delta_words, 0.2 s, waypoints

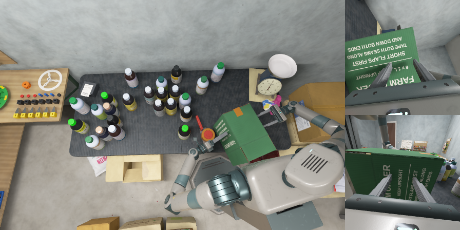R 614 1297 391, -91 18 -37, -37 7 93, 76. L 343 1288 292, 85 -1 53, 3 -100 -6, 76. Base. Camera 2279, -2 95 32, 100 2 0

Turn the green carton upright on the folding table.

R right 7 down 13 near 18 tipaway 12 tipleft 5 L right 9 down 11 near 20 tipaway 13 tipleft 5 B500500500
